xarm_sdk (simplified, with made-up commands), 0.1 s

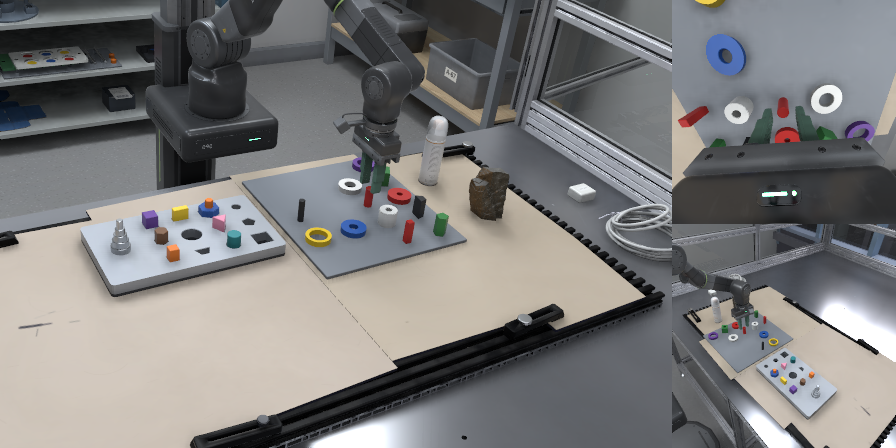R 618 112 899, 0 0 -100, -100 0 0, 33. Base. Camera 1816 -758 1732, -70 47 -54, 49 86 10
arm.set_servo_cartesian([617.9, 112.3, 898.8, 179.8, 0.0, -89.9])
arm.set_gripper_position(253)
base.move(0.0, 0.0, 0.0)

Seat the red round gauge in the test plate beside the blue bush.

arm.set_servo_cartesian([618.8, 112.9, 884.5, 179.9, 0.0, -89.9])
base.move(0.0, -0.1, 0.0)
